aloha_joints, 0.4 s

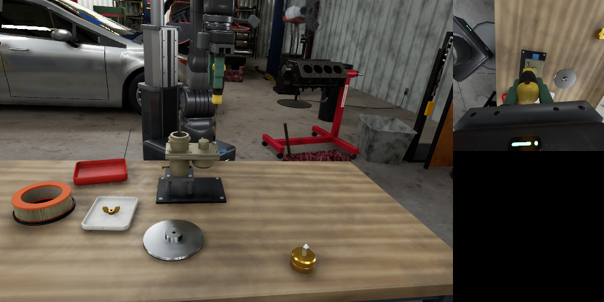R joints 31 10 81 0 89 -91, 357 -255 297, 0 0 -100, 86 -50 0, 31. Torso joints 385. Base. Camera 863 -846 439, -56 73 -39, 77 63 7
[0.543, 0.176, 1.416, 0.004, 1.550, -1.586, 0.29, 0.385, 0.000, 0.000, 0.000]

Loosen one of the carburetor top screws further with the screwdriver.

[0.536, 0.167, 1.426, 0.000, 1.552, -0.733, 0.20, 0.385, 0.000, 0.000, 0.000]
